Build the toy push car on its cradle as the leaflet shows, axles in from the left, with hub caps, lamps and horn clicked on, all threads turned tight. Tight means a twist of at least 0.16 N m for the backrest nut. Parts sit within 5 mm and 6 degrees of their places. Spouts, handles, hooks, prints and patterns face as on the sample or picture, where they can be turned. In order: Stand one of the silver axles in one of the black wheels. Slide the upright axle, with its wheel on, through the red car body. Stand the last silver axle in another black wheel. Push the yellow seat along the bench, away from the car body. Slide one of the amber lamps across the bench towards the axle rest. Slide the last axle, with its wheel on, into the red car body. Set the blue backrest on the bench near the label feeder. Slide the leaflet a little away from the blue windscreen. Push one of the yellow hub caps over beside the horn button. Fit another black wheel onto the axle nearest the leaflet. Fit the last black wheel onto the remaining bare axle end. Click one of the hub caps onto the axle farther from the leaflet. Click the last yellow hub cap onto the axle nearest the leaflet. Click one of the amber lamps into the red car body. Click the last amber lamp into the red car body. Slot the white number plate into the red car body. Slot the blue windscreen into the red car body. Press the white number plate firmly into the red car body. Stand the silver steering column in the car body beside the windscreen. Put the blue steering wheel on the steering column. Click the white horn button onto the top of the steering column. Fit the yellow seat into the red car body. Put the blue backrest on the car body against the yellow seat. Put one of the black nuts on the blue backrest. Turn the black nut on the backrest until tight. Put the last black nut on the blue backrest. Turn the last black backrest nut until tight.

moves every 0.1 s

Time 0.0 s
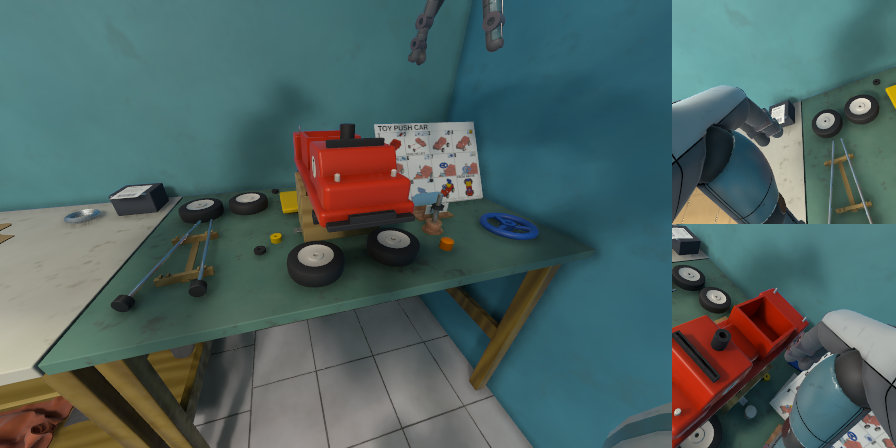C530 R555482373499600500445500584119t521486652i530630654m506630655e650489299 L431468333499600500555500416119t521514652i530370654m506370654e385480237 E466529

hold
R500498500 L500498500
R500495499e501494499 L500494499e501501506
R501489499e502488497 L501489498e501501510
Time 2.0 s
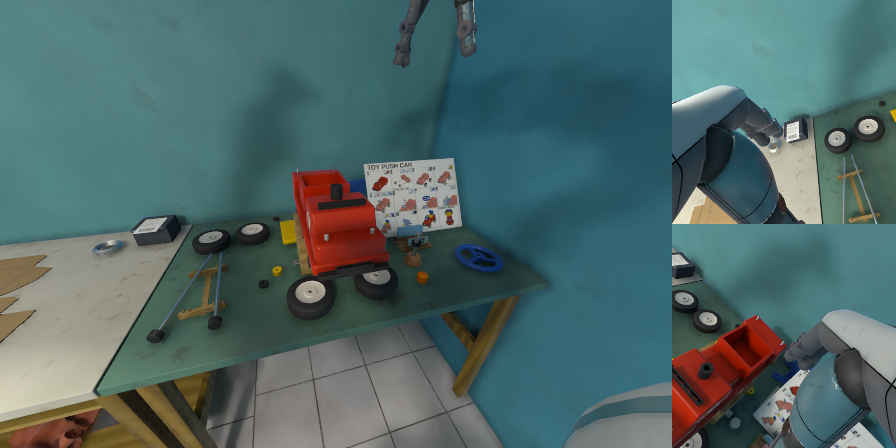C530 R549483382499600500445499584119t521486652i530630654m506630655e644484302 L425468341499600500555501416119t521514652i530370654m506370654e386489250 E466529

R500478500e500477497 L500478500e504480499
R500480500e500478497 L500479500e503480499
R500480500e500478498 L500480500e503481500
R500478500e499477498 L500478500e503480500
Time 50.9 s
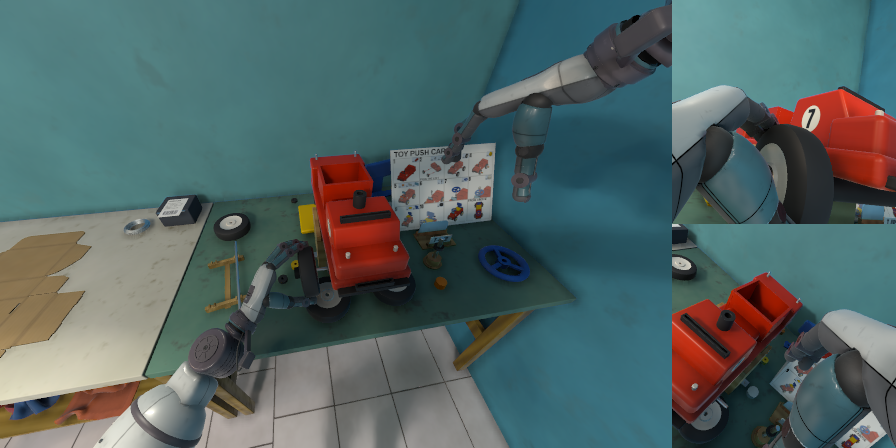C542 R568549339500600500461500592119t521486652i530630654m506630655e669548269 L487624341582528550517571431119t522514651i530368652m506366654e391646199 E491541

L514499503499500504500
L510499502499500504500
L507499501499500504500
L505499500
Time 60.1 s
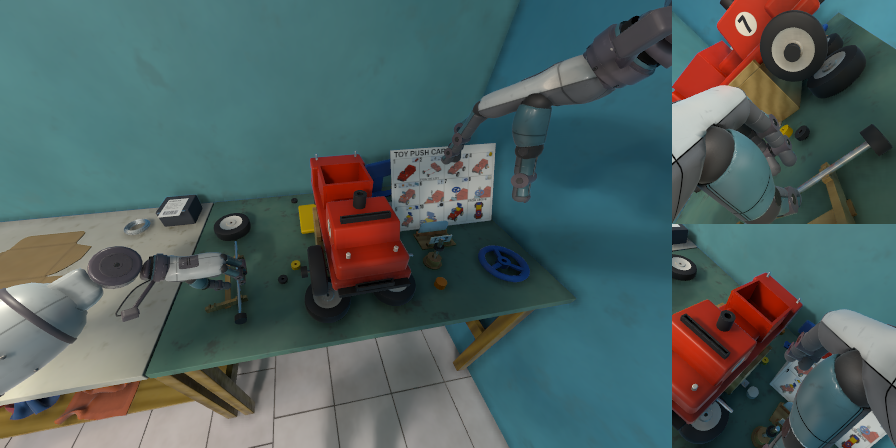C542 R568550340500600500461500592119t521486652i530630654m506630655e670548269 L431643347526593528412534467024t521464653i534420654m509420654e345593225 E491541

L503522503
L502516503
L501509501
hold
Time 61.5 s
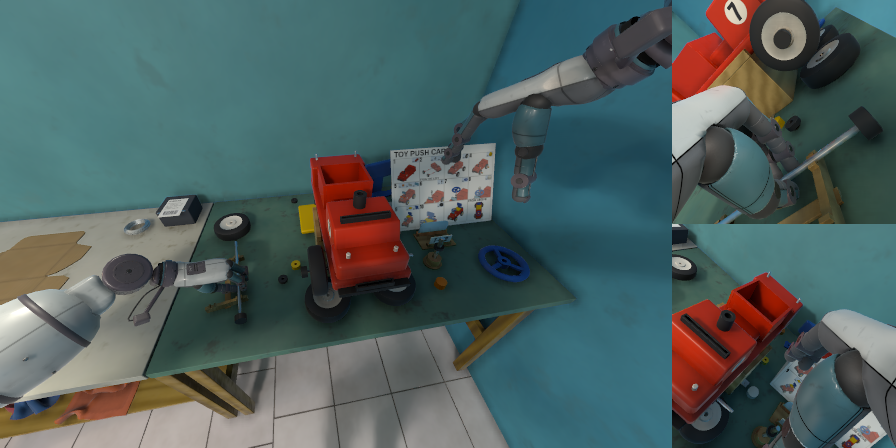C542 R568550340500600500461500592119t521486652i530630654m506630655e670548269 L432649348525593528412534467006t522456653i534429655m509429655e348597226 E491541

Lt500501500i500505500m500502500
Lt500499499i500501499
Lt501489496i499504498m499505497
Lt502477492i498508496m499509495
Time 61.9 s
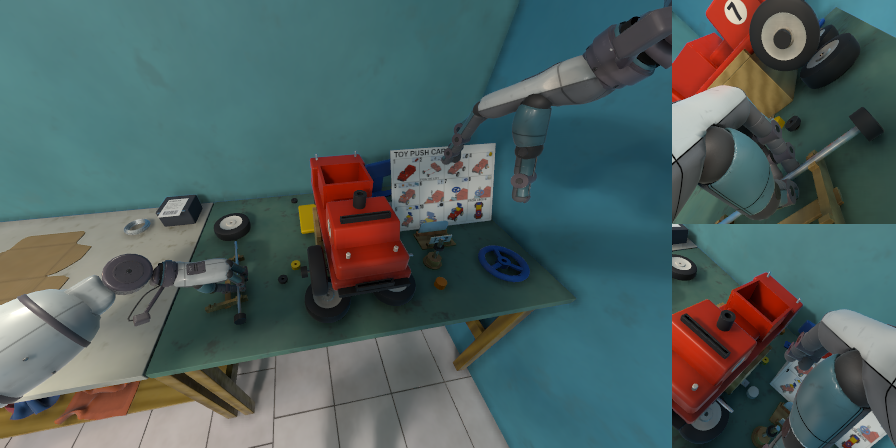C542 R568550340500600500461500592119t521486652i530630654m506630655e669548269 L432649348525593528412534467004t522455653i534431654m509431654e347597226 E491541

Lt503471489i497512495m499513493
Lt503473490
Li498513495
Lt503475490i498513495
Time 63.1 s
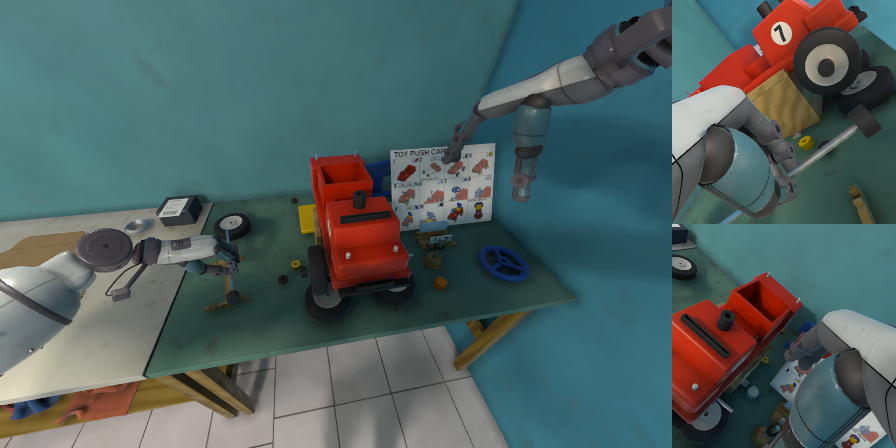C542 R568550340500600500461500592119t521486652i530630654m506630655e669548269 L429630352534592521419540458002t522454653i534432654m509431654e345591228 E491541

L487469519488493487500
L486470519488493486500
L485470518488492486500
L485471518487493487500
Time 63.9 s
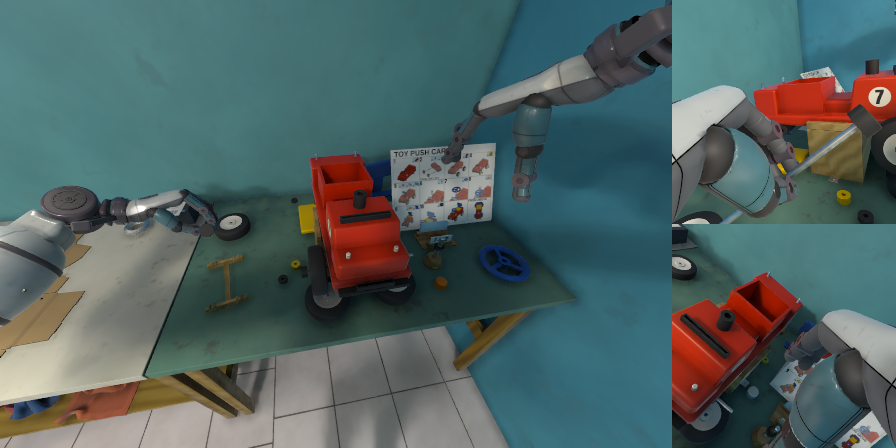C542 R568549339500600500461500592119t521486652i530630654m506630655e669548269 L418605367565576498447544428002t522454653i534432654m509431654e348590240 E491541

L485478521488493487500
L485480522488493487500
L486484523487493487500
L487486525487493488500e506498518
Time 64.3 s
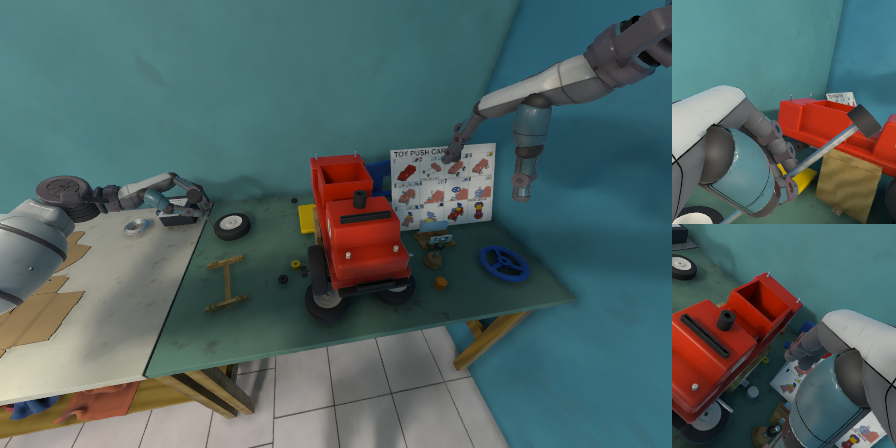C542 R568549339500600500461500592119t521486652i530630654m506630655e669548269 L412596377579561492462537415002t522454653i534432654m509431654e351591248 E491541

L488488526488492488500e506498518
L489489527488492488500e507499517
L489491529488491488500e508500518
L490493532488491488500e510500520
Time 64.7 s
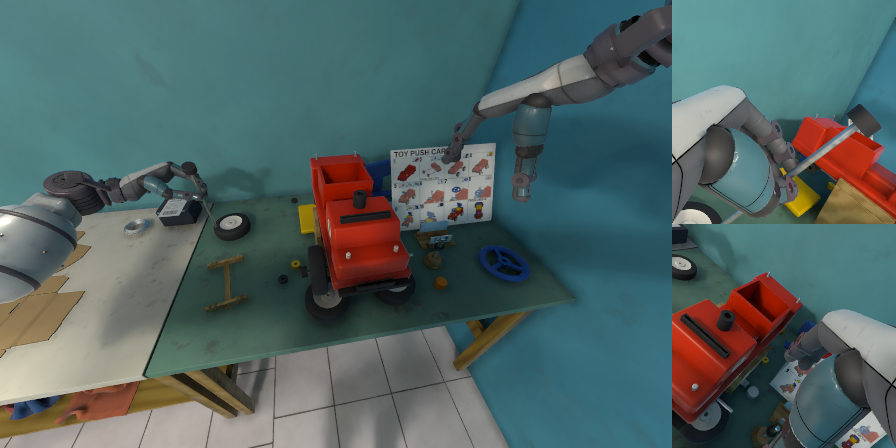C542 R568549340500600500461500592119t521486652i530630654m506630655e669548269 L408591389589545492478526406002t522453653i534432654m509431654e354590256 E491541

L490493535488490488500e511500522
L491493537488490488500e512499523
L491493540489490488500e512497525
L491494541489490489500
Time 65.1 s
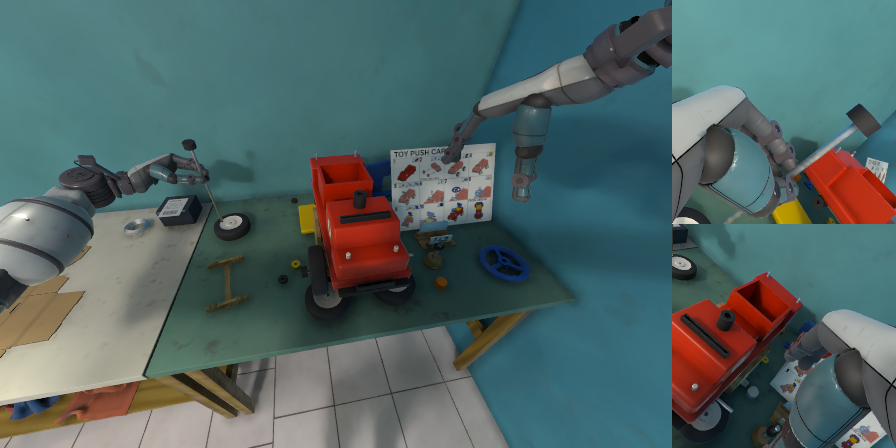C542 R568549339500600500461500592119t521486652i530630654m506630655e670547269 L404588405596527498495511401002t522453653i534432654m509431654e359590266 E491541

L492498540489490490500
L493502535491491491500
L496511522495494495500
L499515508498497498500
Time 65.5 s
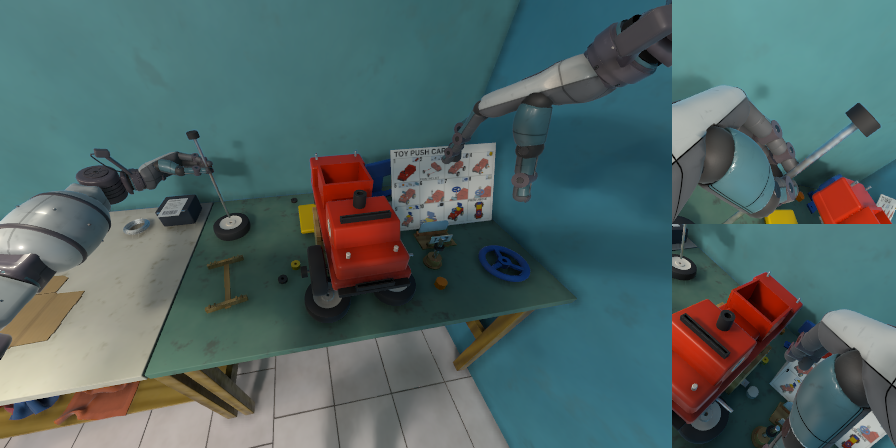C542 R568549339500600500461500592119t521486652i530630654m506630655e669548268 L402589417598517505505500400002t522453653i534432654m509431654e366589276 E491541

L500511500
hold
hold
hold
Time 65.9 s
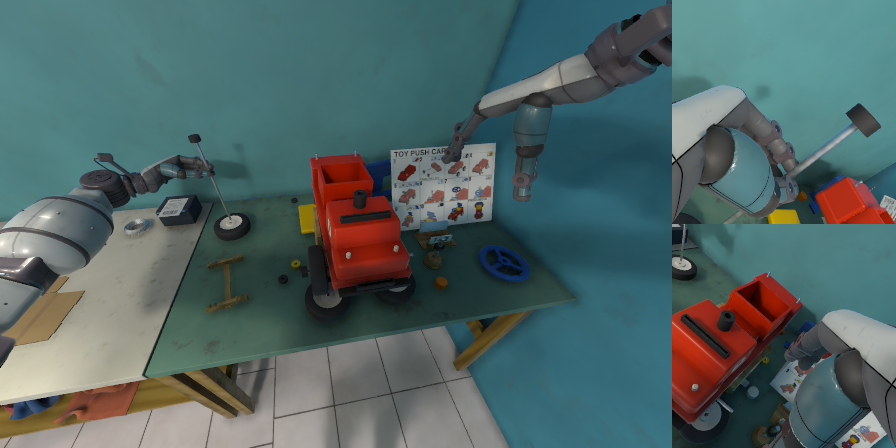C542 R568549339500600500461500592119t521486652i530630654m506630655e669548269 L402591417598517505505500400002t522453653i534432654m509431654e366591276 E491541

hold
hold
L500500500
hold
L500500500
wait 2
L500501500500500501500
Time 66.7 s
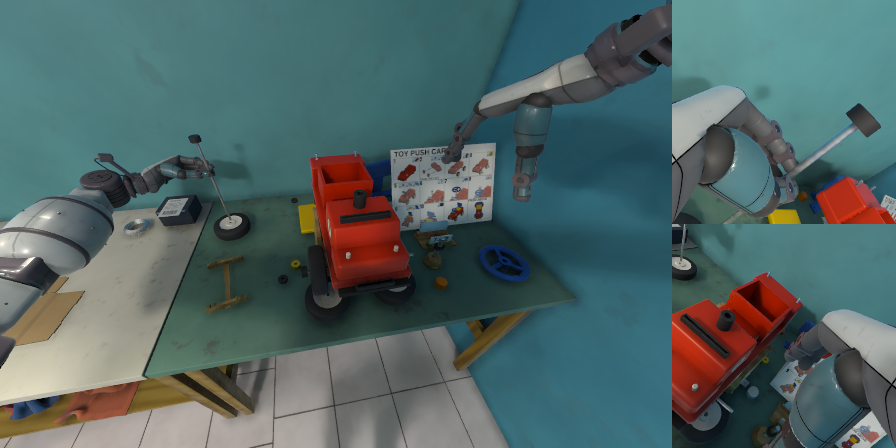C542 R568549339500600500461500592119t521486652i530630654m506630655e669548269 L402592417598517505505500400002t522453653i534432654m509431654e366591275 E491541

L500503500501500502500
L500504500501500502500
L501505501501500502500
L501505501
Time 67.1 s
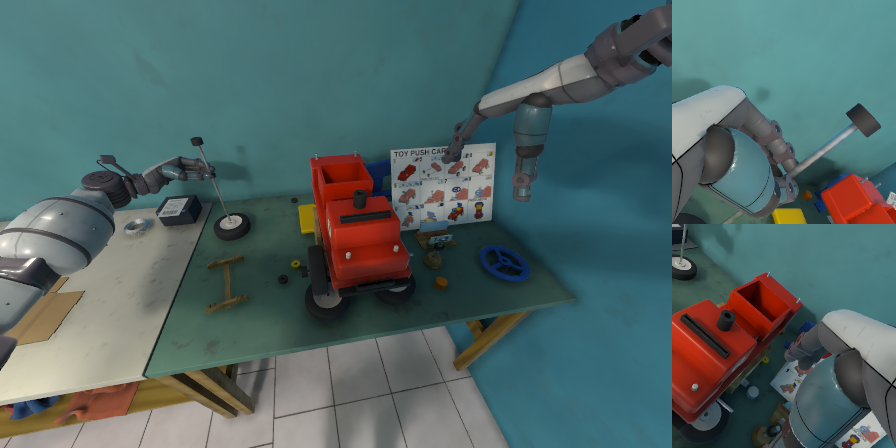C542 R568549339500600500461500592119t521486652i530630654m506630655e669548269 L403594417598520506505502400002t522453653i534432654m509431654e366591276 E491541

L500505500
L500505499
L500505499
L500505500
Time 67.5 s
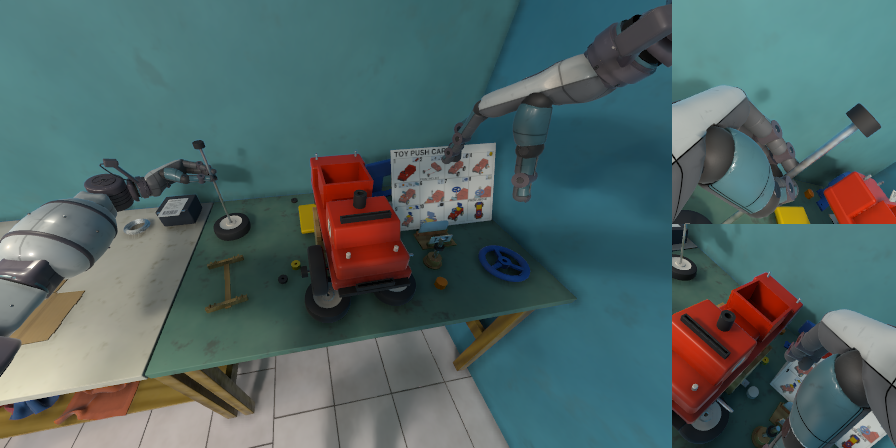C542 R568549339500600500461500592119t521486652i530630654m506630655e669548269 L403596417598520506505502400002t522453653i534432654m509431654e367592276 E491541

L500505500e499498500
L500505500e499498499
L500505500e500500499
L500505500e502503500
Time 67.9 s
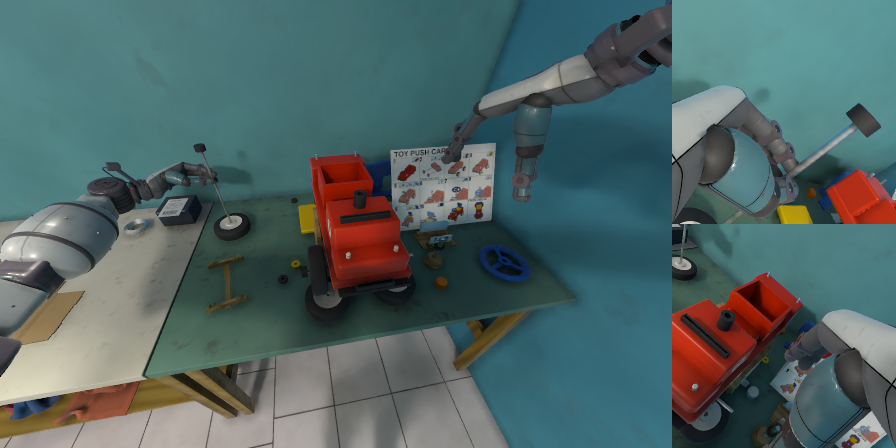C542 R568549339500600500461500592119t521486652i530630654m506630655e669548269 L403598417598520506506502400002t522453653i534432654m509431654e367592276 E491541

L500504500
L500504500
L500504500
L500503500
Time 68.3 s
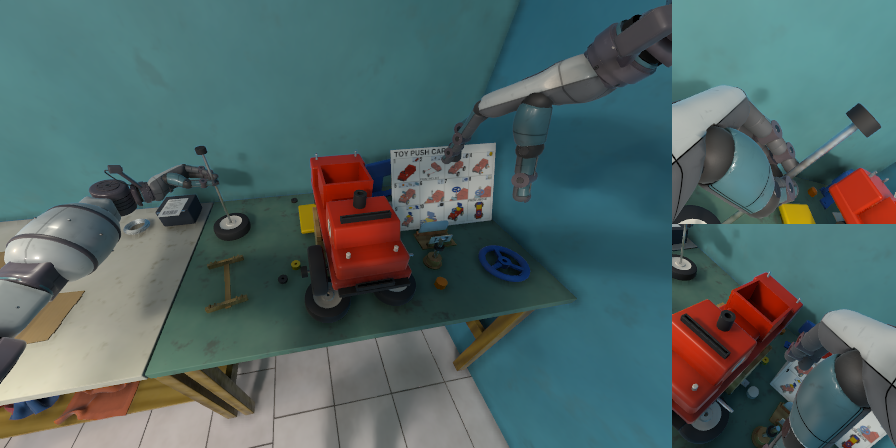C542 R568549339500600500461500592119t521486652i530630654m506630655e669548269 L403600417598520506505502400002t522453653i534432654m509431654e368593276 E491541

hold
hold
hold
L500505500
L500510500
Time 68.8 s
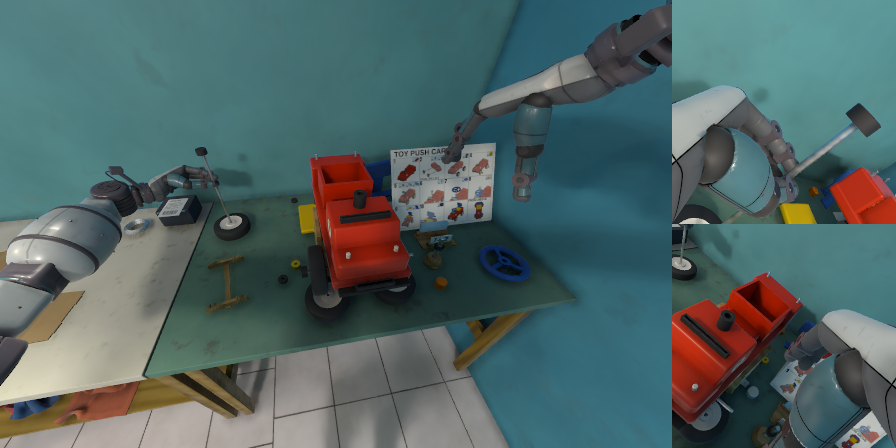C542 R568549339500600500461500592119t521486652i530630654m506630655e669548269 L402602417598520506505502400002t522453653i534432654m509431654e368593276 E491541

L500512500
L500509500
L501506500
hold
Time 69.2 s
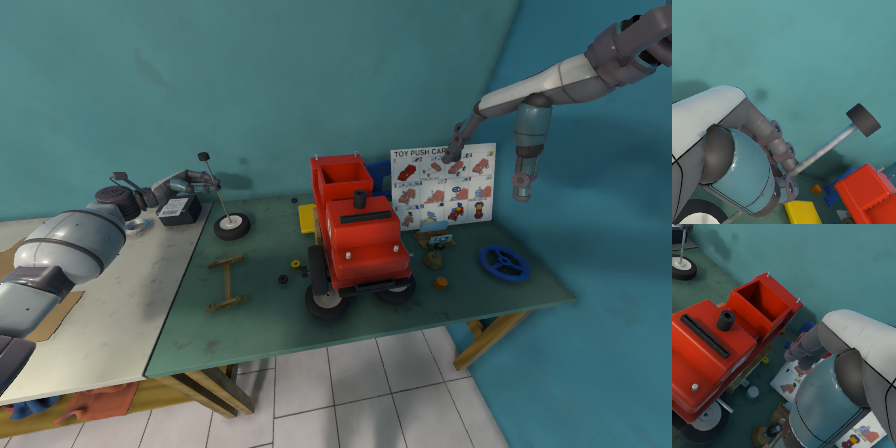C542 R568549339500600500461500592119t521486652i530630654m506630655e669548269 L403605417598520506505502400002t522453653i534432654m509431654e369595276 E491541

L500500499
L499499499
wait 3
L500499500
hold
L500499500
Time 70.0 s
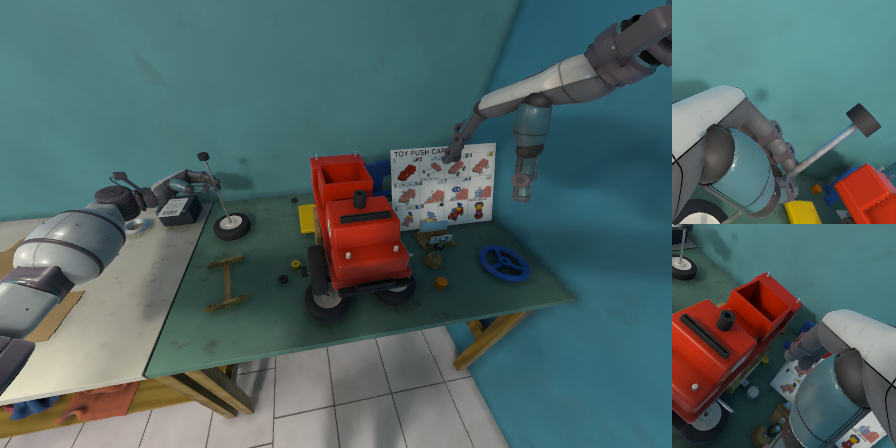C542 R568549339500600500461500592119t521486652i530630654m506630655e669548269 L402605417598520506505502400002t522453653i534432654m509431654e369595276 E491541

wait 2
Lt502487496i498506498m499506497
Lt500501500i500501500m500501500
Li500499500m500499500
hold
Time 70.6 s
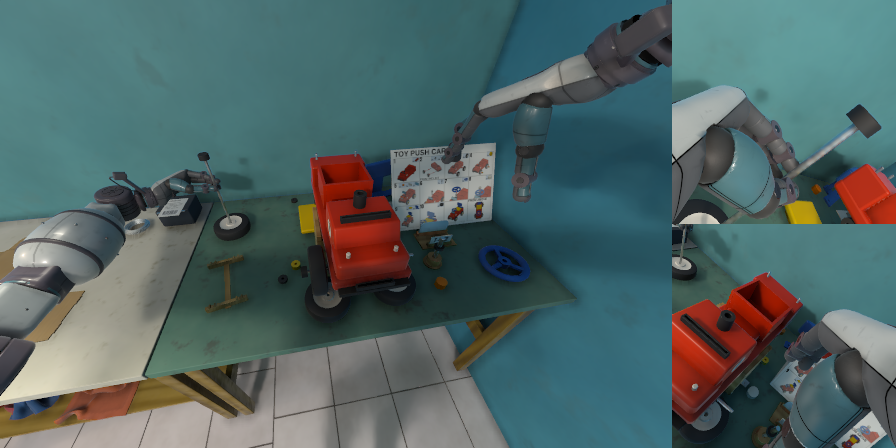C542 R568549339500600500461500592119t521486652i530630654m506630655e669548269 L402605417598520506505502400004t522455653i534431655m509430655e369595276 E491541

Lt500500499i500499500m500499500
Li500499500m500499500
Lt500504500i500495500m500494500
Lt500509500i500491499m500489499
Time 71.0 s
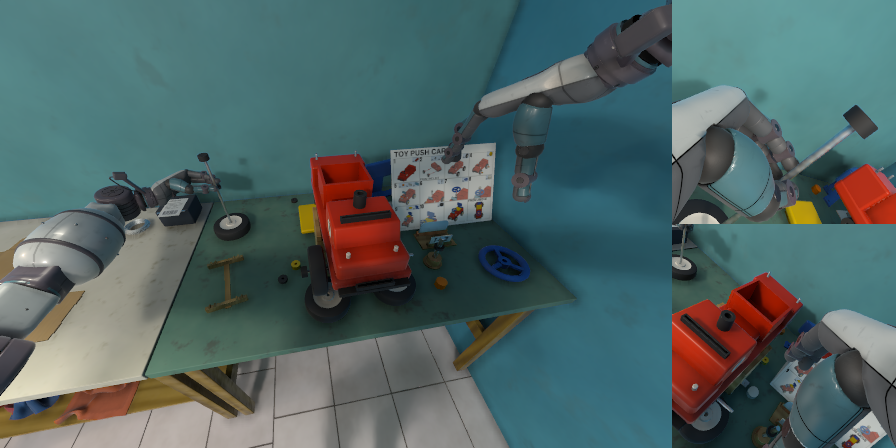C542 R568549339500600500461500592119t521486652i530630654m506630655e669548269 L403605417598520506505502400008t522457652i534429655m509428655e369595276 E491541

Lt500512501i500488500m500488500
Li500490500m500491500
hold
Lt500501500
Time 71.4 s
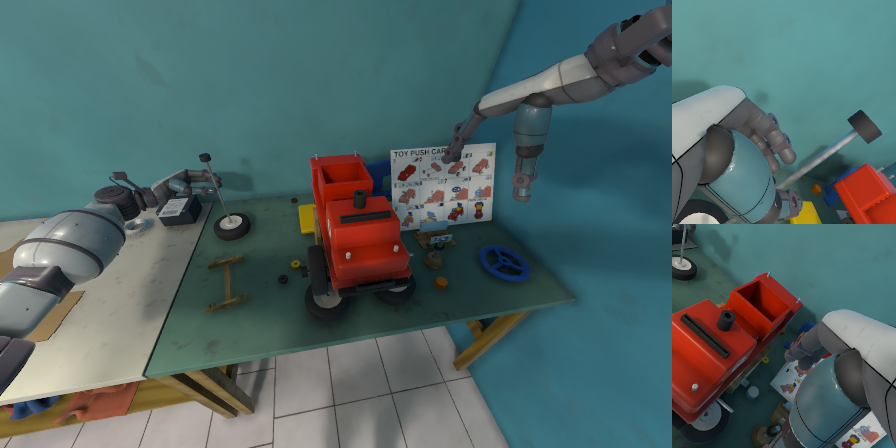C542 R568549339500600500461500592119t521486652i530630654m506630655e669548269 L402605417598520506505502400030t521468653i534417654m509416654e369595276 E491541

hold
hold
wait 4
L495499500
L485497499
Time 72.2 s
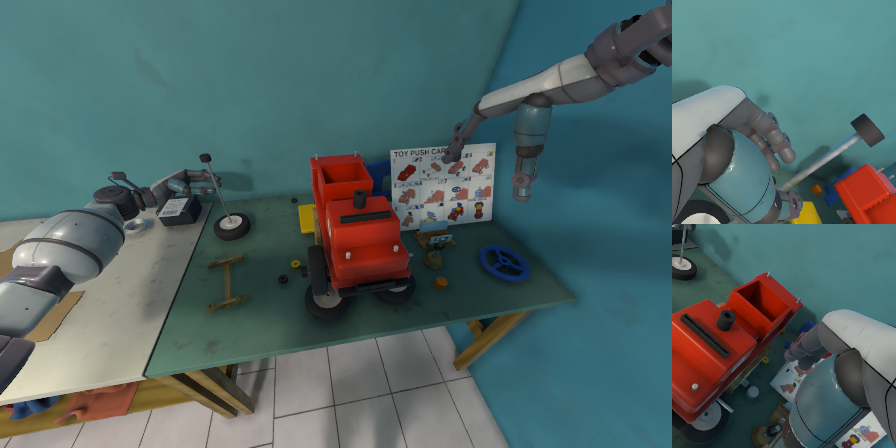C542 R568549339500600500461500592119t521486652i530630654m506630655e669548269 L401605417598520506505502400032t521468653i534416654m509415654e369595276 E491541

L476494498
L470490497
L473488498e496485503
L482488499
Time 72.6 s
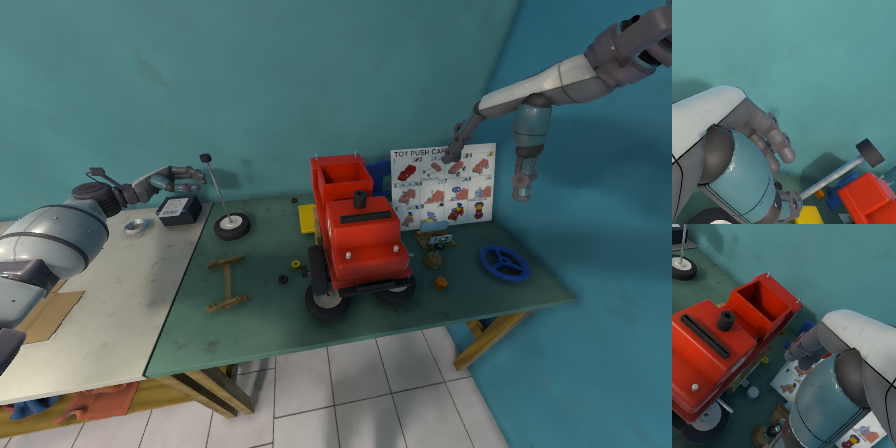C542 R568549340500600500461500592119t521486652i530630654m506630655e670548269 L390601417598519506506502400032t521468653i534416654m509415654e368591278 E491541

L491491499
hold
hold
hold
hold
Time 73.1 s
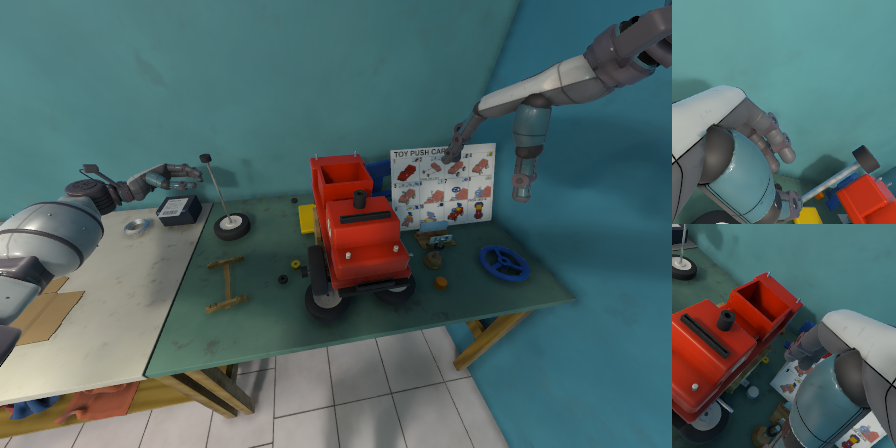C542 R568549340500600500461500592119t521486652i530630654m506630655e670548269 L389599416598520506505502400032t521468653i534416654m509415654e367589278 E491541

hold
Li500499500
Lt518494500i501486502m500494502
Lt548472491i503456497m500473505
Lt563448473i503427481m499432497
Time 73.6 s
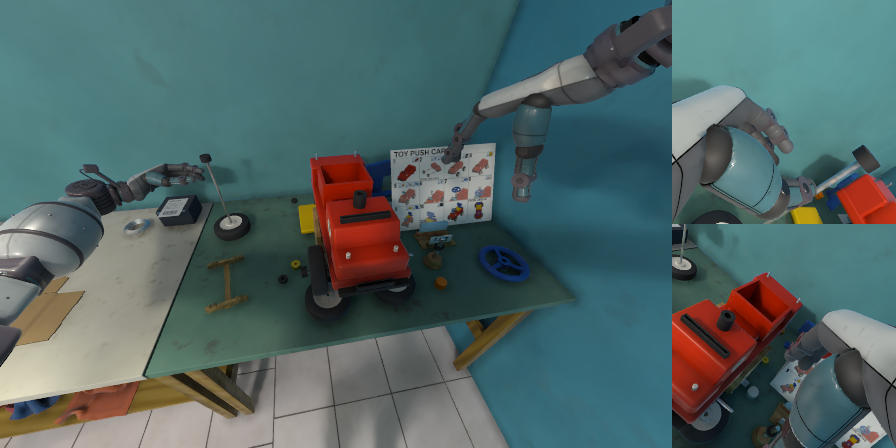C542 R568549340500600500461500592119t521486652i530630654m506630655e669548269 L389599416598520506505502400037t540462653i535400656m510408657e367589278 E491541

Lt547430453i502428469m497416482
Lt506426444i500454474m497432474
Lt487450461i500481485m497465479
Lt485475480i500491491m499487489
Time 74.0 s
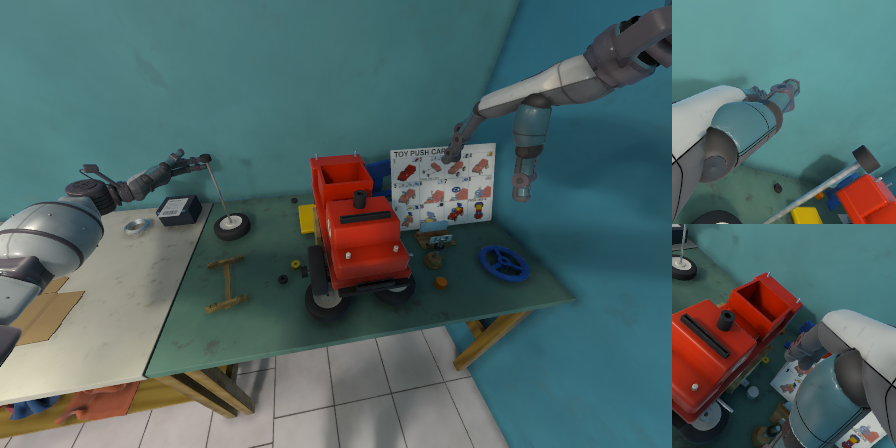C542 R568549340500600500461500592119t521486652i530630654m506630655e669548269 L389599416598520506505502400031t578376594i537329626m506320635e367589278 E491541

Lt492492494i501494493m500489490
L501499500500500501500t497498499m500492491
L504494500501501504500i500498497m500494494
L508487499503502507500t498500502
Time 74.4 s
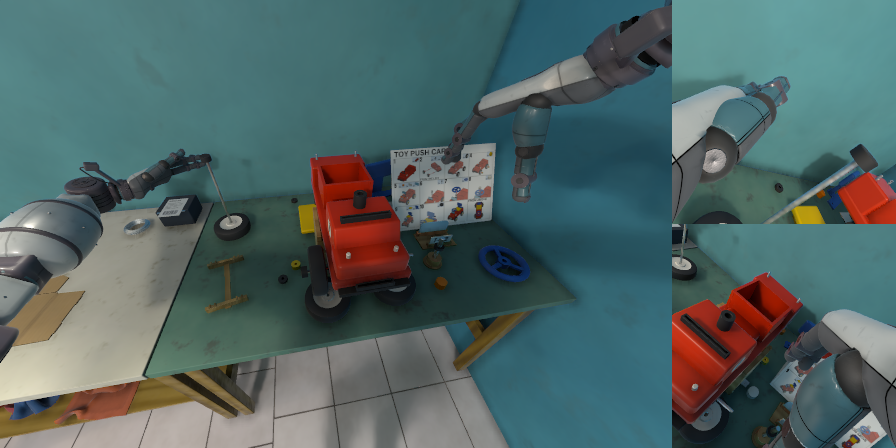C542 R568549339500600500461500592119t521486652i530630654m506630655e670548269 L390598416597523505504503400035t573372591i538323620m506310626e367588278 E491541

L513479498505504511500t500500501
L517475497506506514500
L520473497507507516500
L522477496507507516500t500500499
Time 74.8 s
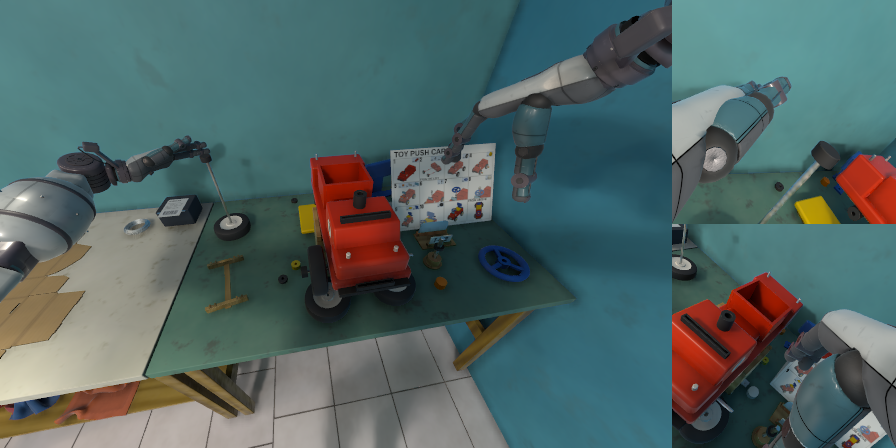C542 R568549340500600500461500592119t521486652i530630654m506630655e669548269 L397589415591542500495512401035t573372592i537323619m506310626e364583278 E491541

L523479495508507516500
L525482493508507515500t499500500e493485498
L527485492507507515500
L529489492507508515500
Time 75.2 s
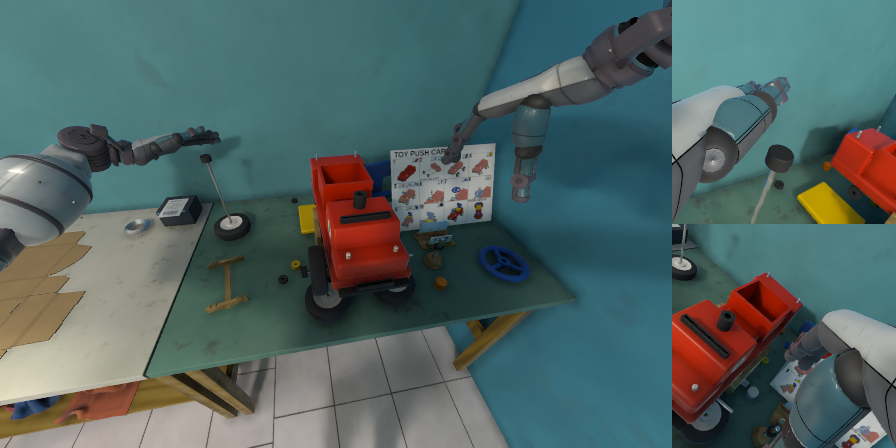C542 R568550340500600500461500592119t521486652i530630654m506630655e670548269 L407583412579562497481520404035t572372592i537323619m506310626e362577278 E491541

L530493492507508515500
L530498493506508515500
L530502494506508515500
L531506494506509515500e501492506
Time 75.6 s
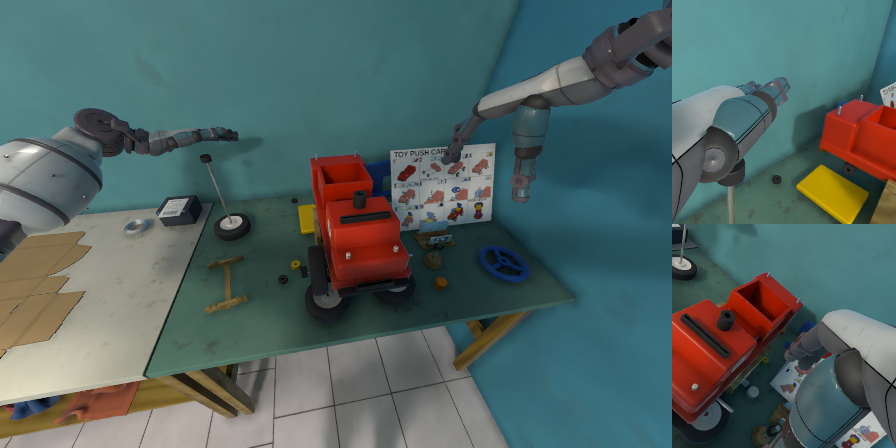C542 R568550340500600500461500592119t521486652i530630654m506630655e670548269 L419583409563578495465523409035t572372592i537323619m506310626e361574279 E491541

L531512495506509515500e502493506
L530516496506508516500
L530522497505508516500
L530529498504508516500
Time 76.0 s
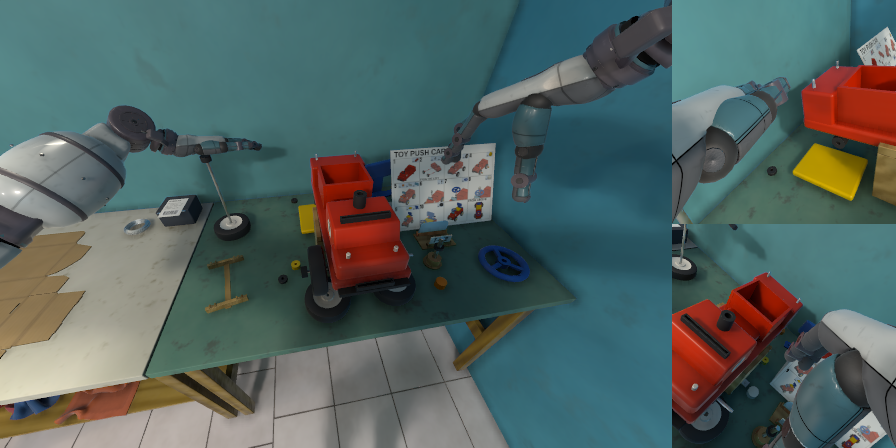C542 R568549340500600500461500592119t521486652i530630654m506630655e669548269 L431592407542590495449520417035t572372592i537323619m506310626e363572281 E491541

L528537499504509515500
L526543500504509515500
L524548500504509514500e511508510
L522549501503509513500e512508510
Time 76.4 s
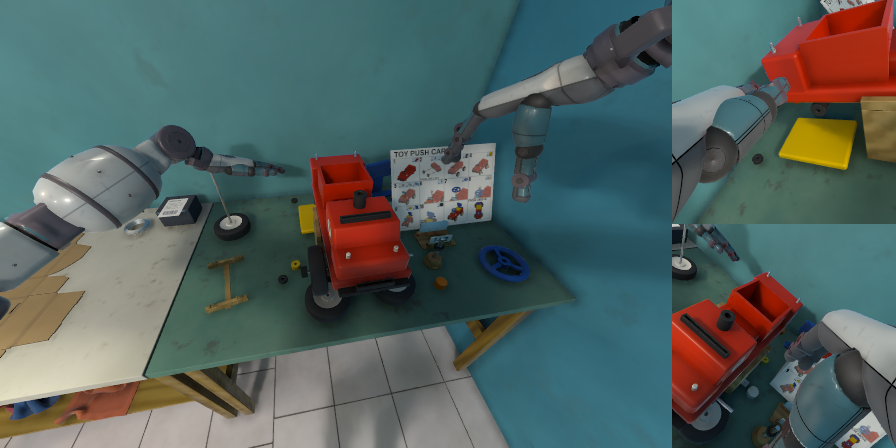C542 R568549339500600500461500592119t521486652i530630654m506630655e669548269 L441610406522598497435512425035t572372592i537323619m506310626e367574286 E491541

L519550501503509512500e513510510
L518551501503508512500
L515549501502507511500
L514544500502507509500
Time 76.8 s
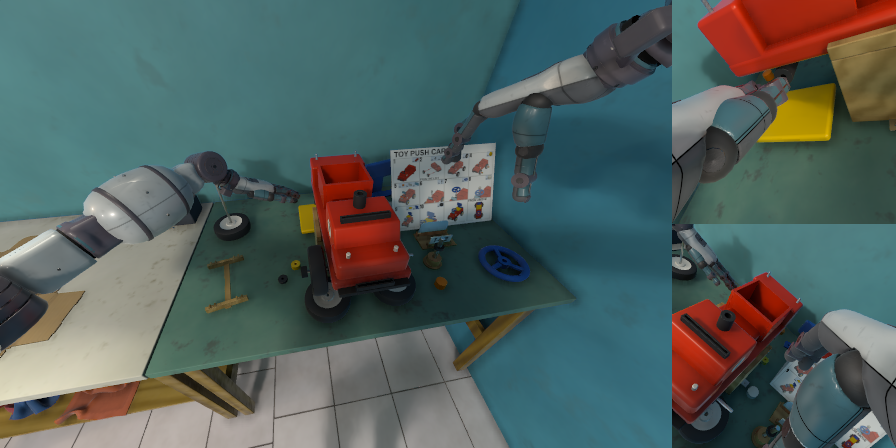C542 R568549339500600500461500592119t521486652i530630654m506630655e669548269 L447631407505600498425503434035t572372592i537323619m506310626e374579290 E491541

L510533501502506507500
L507522500501504505500
L503510500
hold
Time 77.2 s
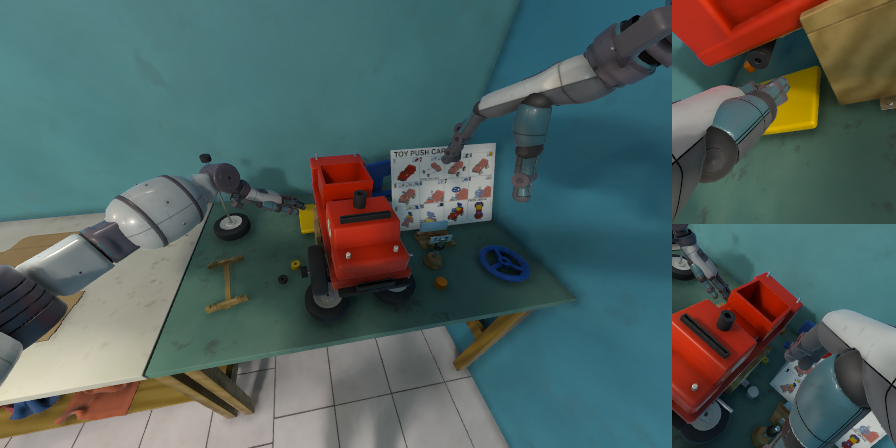C542 R568549339500600500461500592119t521486652i530630654m506630655e669548269 L450639407499600499422499437035t572372592i537323619m506310626e377583292 E491541

L500500500
hold
hold
hold
L509504501501500500500e503499503
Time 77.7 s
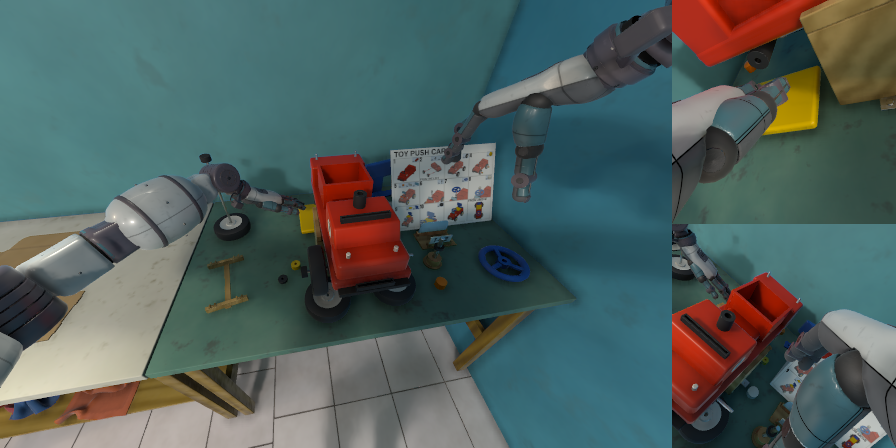C542 R568549340500600500461500592119t521486652i530630654m506630655e669548269 L450639407500600499422499437035t572372592i537323619m506310626e377583292 E491541

L519509502e508502506
L527513503e513506509
L528515503e514508509
L522516503e512508506
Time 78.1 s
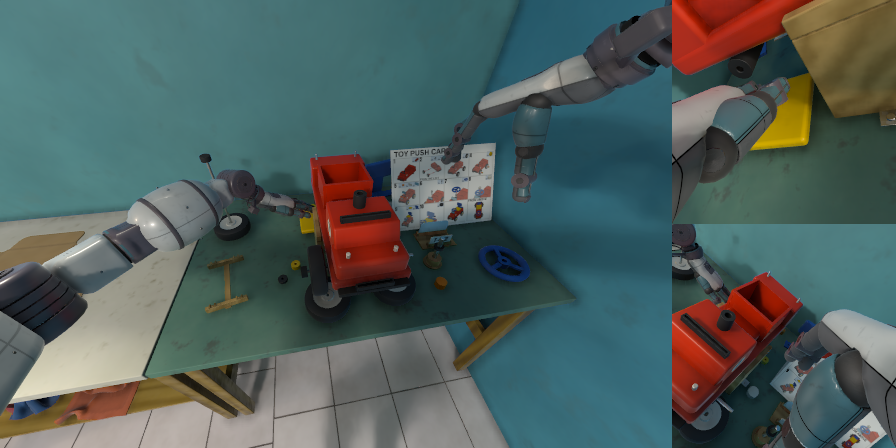C542 R568549339500600500461500592119t521486652i530630654m506630655e669548269 L461645408499600500422500437035t572372592i537323619m506310626e382585295 E491541

L513516502e509508503
L505514500e505507500
L502511500e503506499
L500508500e501504498
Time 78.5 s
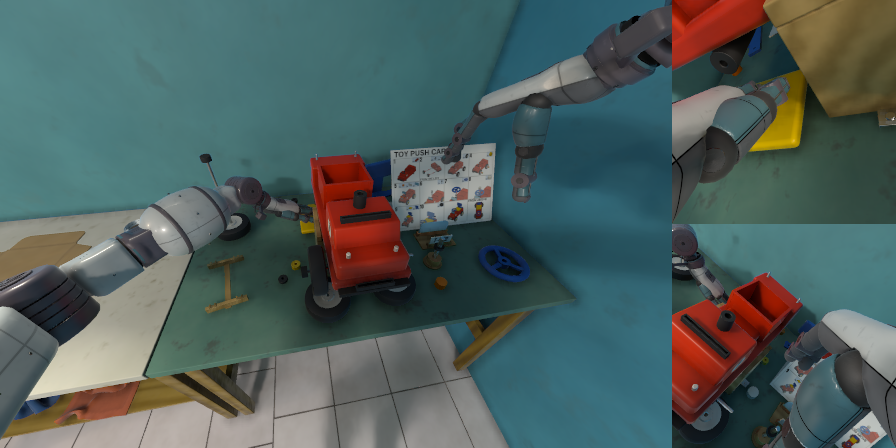C542 R568549340500600500461500592119t521486652i530630654m506630655e670548269 L463650409500600500422500437035t572372592i537323619m506310626e385588296 E491541

L500507500e501503499
L500505500e500502499
L500504500e500502499
Le500501499
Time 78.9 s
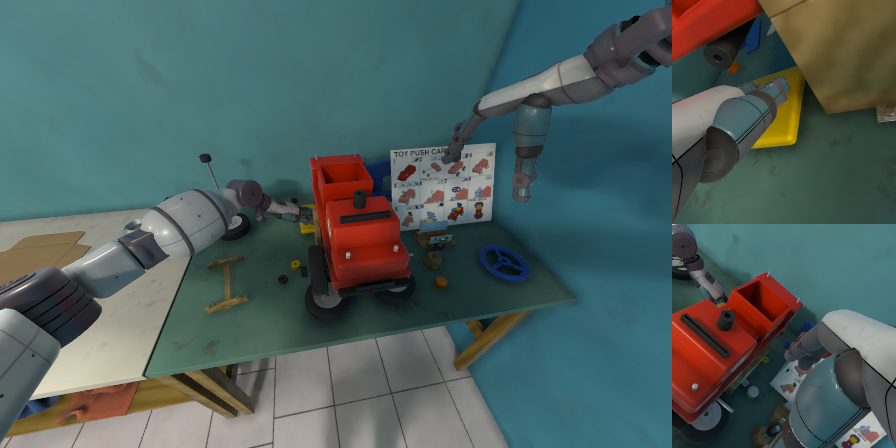C542 R568549339500600500461500592119t521486652i530630654m506630655e669548269 L463652408500600500422500437035t572372592i537323619m506310625e385589296 E491541

hold
L500501500500500500500m500501500
hold
hold
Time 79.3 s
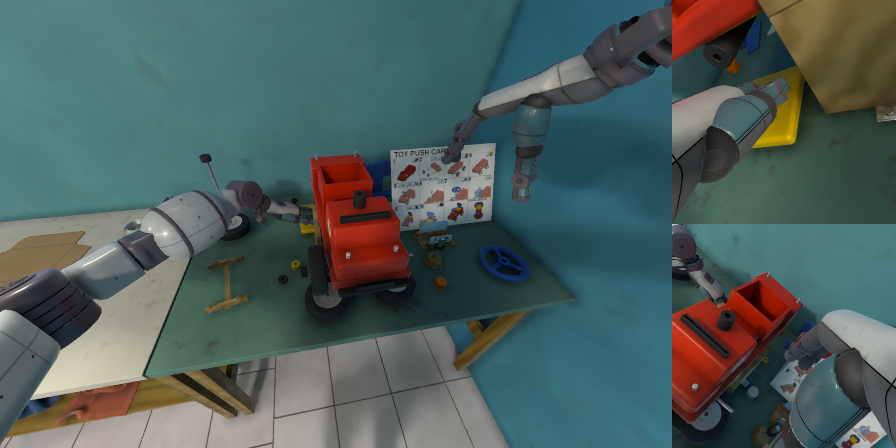C542 R568549340500600500461500592119t521486652i530630654m506630655e669548269 L463653408500600501422501437036t572372592i537323619m506310624e385589296 E491541

L498502499500499500500
L495503498500497500500m500502502
L490503495500493500500
L484502493499489500500m500502503
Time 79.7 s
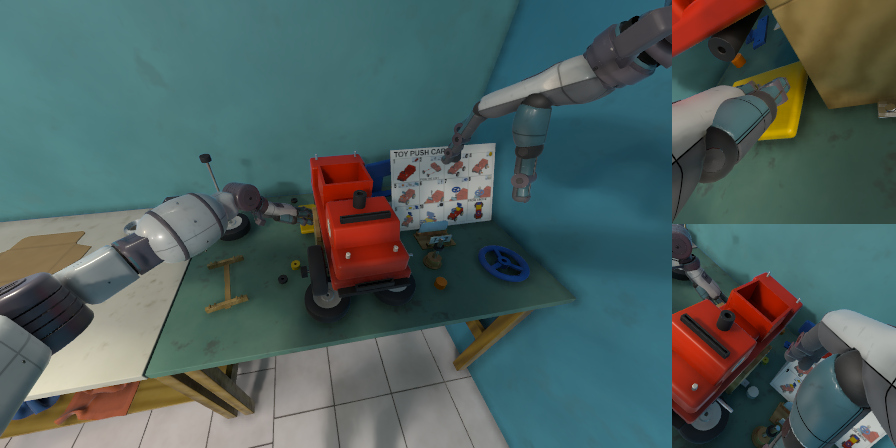C542 R568549340500600500461500592119t521486652i530630654m506630655e669548269 L460653407501600501427501432036t572372592i537323619m507309623e383589294 E491541

L477501491499487500500m500502503
L471501492499488501500
L468501494500491501500m499503504e481494485
L467501497500494500500m498504505
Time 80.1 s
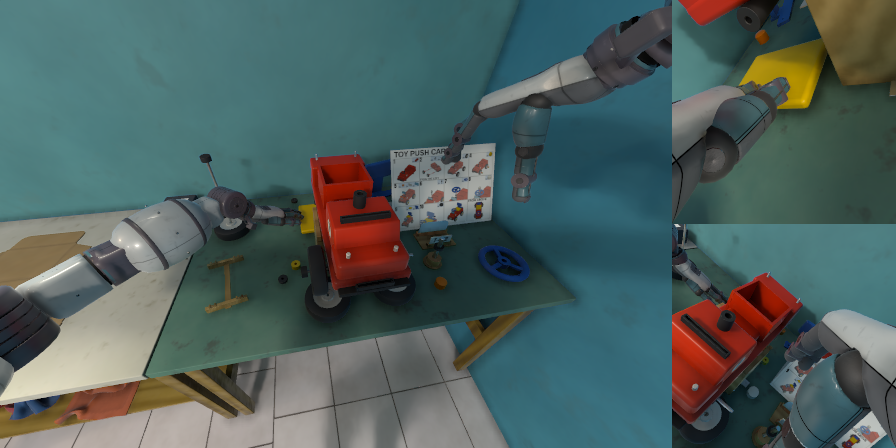C542 R568549340500600500461500592119t521486652i530630654m506630655e670548269 L450653404500600502437501422036t572372592i537323619m508309623e375589287 E491541

L466501499499496500500
L467501499499497500500m499500500
L467501499501496500500
L467503499503495499500m500498498
